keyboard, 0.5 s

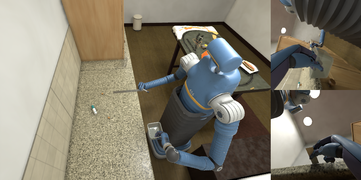R 114 1134 909, -28 -32 -91, 12 -95 30, 0, tips 15 39 143, 24 51 142, 7 51 142, -9 31 68. L 249 1114 398, -36 86 37, -12 35 -93, 0, tips 15 -32 144, 23 -48 143, 6 -47 141, -10 -45 138. Camera 2032, 4 78 62, 100 -5 0

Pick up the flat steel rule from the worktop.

R> d53 w8 thumb -2 -18 3 index 2 10 4 middle 0 8 4 ring 0 0 1 L> d1 x1
